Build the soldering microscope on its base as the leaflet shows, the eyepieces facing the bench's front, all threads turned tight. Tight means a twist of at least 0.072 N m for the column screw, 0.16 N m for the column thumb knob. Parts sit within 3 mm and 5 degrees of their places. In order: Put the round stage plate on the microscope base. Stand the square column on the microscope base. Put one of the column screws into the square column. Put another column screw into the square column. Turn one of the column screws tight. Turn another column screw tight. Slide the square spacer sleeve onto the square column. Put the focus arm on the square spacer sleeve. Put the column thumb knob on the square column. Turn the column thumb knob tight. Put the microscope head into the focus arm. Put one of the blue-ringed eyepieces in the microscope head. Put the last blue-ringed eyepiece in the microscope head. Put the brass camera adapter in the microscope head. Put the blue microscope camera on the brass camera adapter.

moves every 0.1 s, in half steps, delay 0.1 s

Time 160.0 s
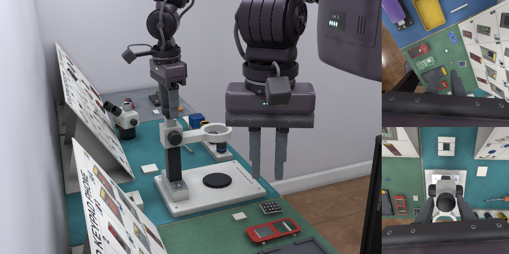C524 R485594481500600500447500585046e511494544 L526578376500600501401500515020e595493353

R502500504500396500500
R503498501498396501500e499502498
R503498501500396500500
R502500504500396500500e496508497
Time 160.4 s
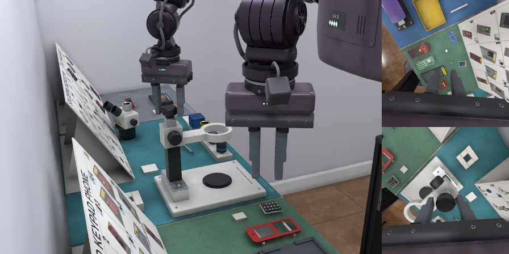C524 R484594481500600500402500521046e511494545 L526578376501600501401500515020e595493353

R503498501500396500500
R503500501500396500500e499496494
R503498501500402500500e496506497
R501498502500440500500
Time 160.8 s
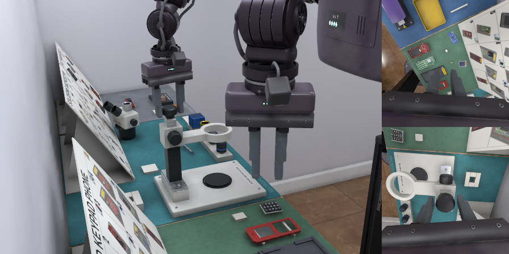C524 R485594481500600500417500444046e511494544 L526578376500600501401500515020e595493353

R501500502500480500500
hold
R504498503500502500460
R504498503500502500460
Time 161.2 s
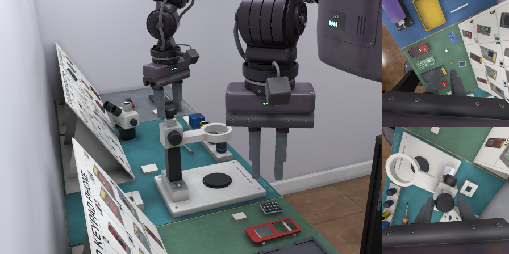C524 R484594481500600500435500424046e511494545 L526578376501600501401500515020e595493353

R503498501500500500460
R501500502500500500460
R501500502500500500490
R501500502500500500490
